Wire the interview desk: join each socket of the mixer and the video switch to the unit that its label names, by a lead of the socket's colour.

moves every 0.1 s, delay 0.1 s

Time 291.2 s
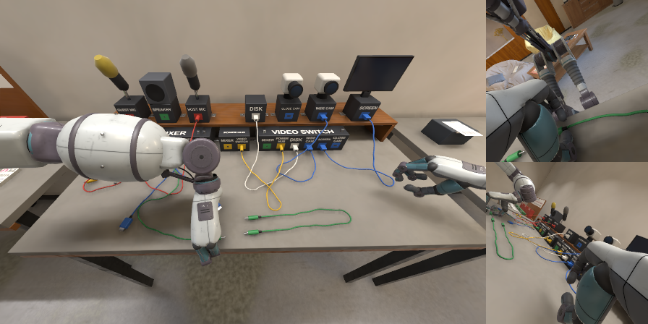C545 R627603329460587530430450552009t524537633i526579635m509554593e673537197 L477621291500600500481500598008t524462633i526421634m508445593e370541301 E500545

Li500503501
hold
Lt500498500i500503501
Lt500497500i500503501
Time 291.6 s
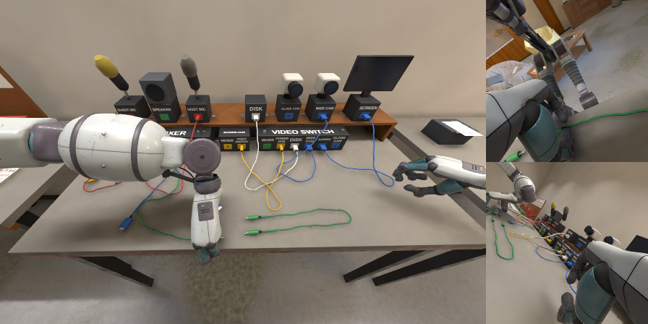C545 R627603329460587530430450552009t524537633i526579635m509554593e673537197 L477621291500600500482500598003t524459633i527425634m509445593e371541302 E500545

hold
Lt500497500i500503501
Lt500497500i500503501
Lt500497500
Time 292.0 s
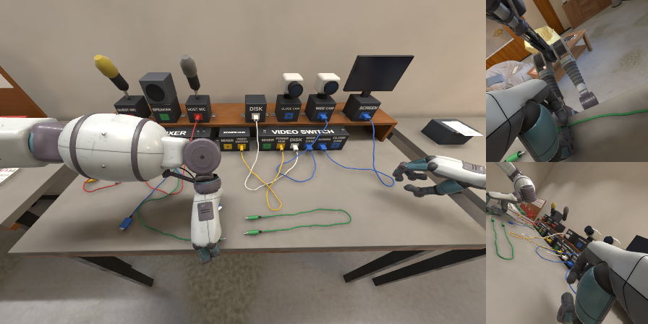C545 R627603329460587530430450552009t524537633i526579635m509554593e673537197 L477621291500600500482500598000t524456633i527427634m509445593e371541302 E500545

Lt500497500i500503501
Lt500497500i500503501
Lt500497500i500503501
Lt500500499i500500501m500501499
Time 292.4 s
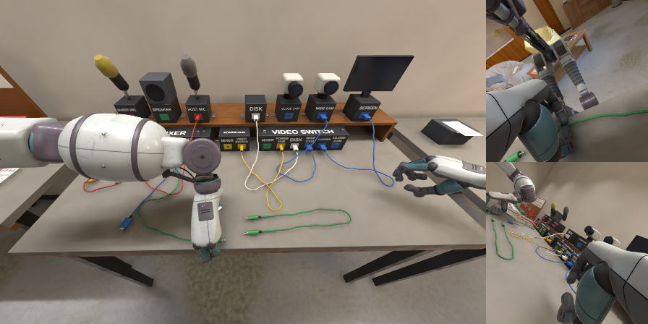C545 R627603329460587530430450552009t524537633i526579635m509554593e673537197 L477620291500600500482500598000t524453633i527430634m509445593e371541302 E500545

Lt501496498i501504499m500501496
Lt501493496i501507497
Lt501492496m500500496
Lt501493497m500500496
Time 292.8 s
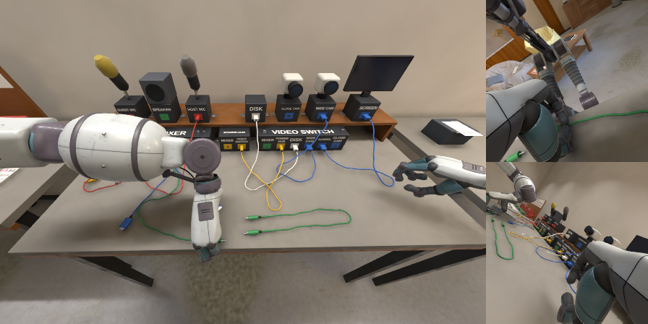C545 R627603329460587530430450552009t524537633i526579635m509554593e673537197 L477621291500600500482500598000t524452632i528431634m509446590e371541302 E500545

Lm500500496
Lm500500496
Lm500500496
L499502501m500500496
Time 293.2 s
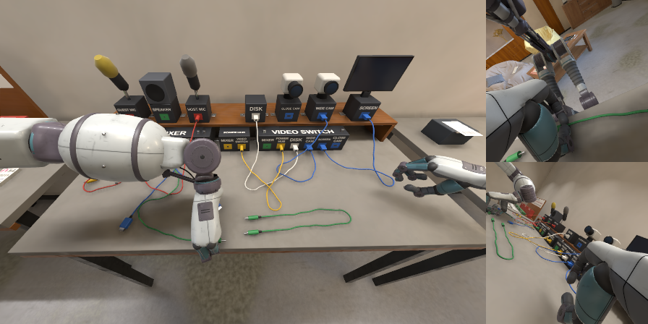C545 R627603329460587530430450552009t524537633i526579635m509554593e673537197 L477621291500600500482500598000t524451632i528431634m509446586e371541302 E500545

L499494501
L499484502500499500500m500500496
L498471505500498500500t501494498i501505498m500499497e494484496
L496463511501495500500t500497499i500502499e490481492
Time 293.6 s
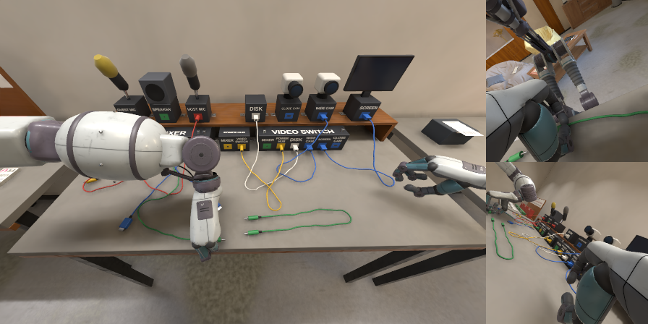C545 R627603329460587530430450552009t524537633i526579635m509554593e673536196 L477618291500600500481500598000t524451632i527431634m509446581e370540301 E500545

L492463525501489499500m500499500e485480486
L488469539501483499500m500500501e481484482
L484474548502480499500t501497499m500500503e480487480
L483475550502479499500i501504499e482488481
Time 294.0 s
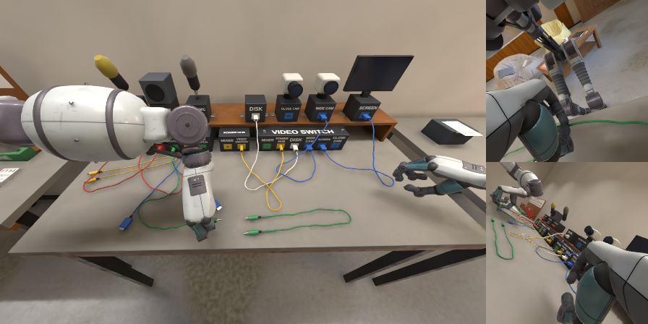C545 R627603329460587530430450552009t524537633i526579635m509554593e673537197 L474604300501600501468499595000t524451633i527431635m509445580e365533296 E500545

L482475549503478500500t501496498
L480478549503478500500t501497499i501503499
L478479549503477500500m500500501e487491484
L475482548503477500500m500501502
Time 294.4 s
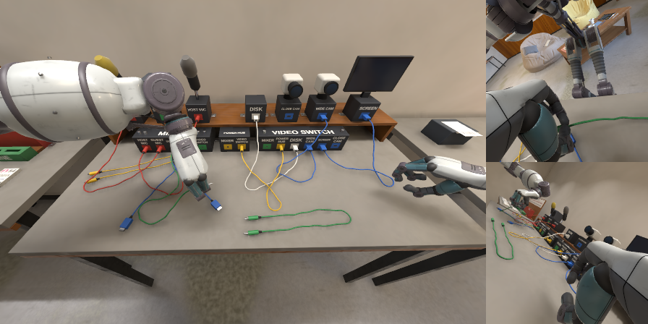C545 R627604329460587530430450552009t524537633i526579635m509554593e673537197 L467595320500600504441496581000t524452633i528431635m509445582e358529289 E500545

L471487547503475501500
Re499500500 L468491546503475501500m500500502e486497482
L464495544504474501500e485497480
L461498542504474501500m500500502e485497479
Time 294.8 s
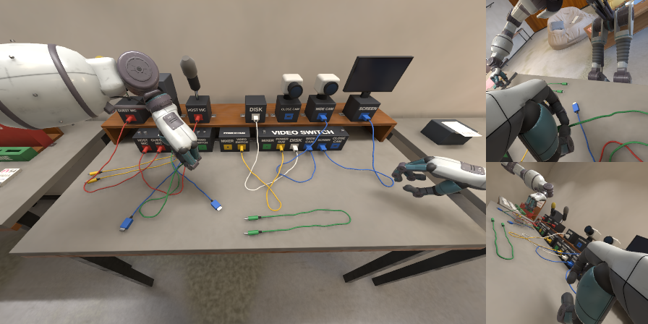C545 R627604329460587530430450552009t524537633i526579635m509554593e673536197 L456589339497600507418494556000t524452633i528431635m509446584e353527283 E500545

Re500501499 L459499541504474501500
L459501540503474502500
L459503540503474502500
L459501541503474502500e493498489
